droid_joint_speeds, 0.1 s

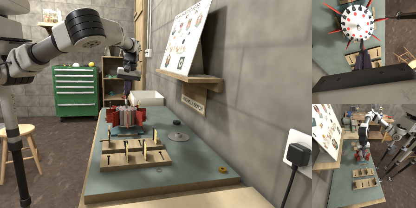R joints 37 111 -89 110 -61 81 157, 643 178 200, -12 9 -99, -99 -7 12, 2. Torso joints 616. Base. Camera 632 -762 377, 17 96 -24, 99 -16 3

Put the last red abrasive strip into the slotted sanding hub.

[-0.01, -0.03, -0.05, 0.01, -0.04, -0.04, 0.00, 1.00, 0.000, 0.000, 0.000, 0.00]
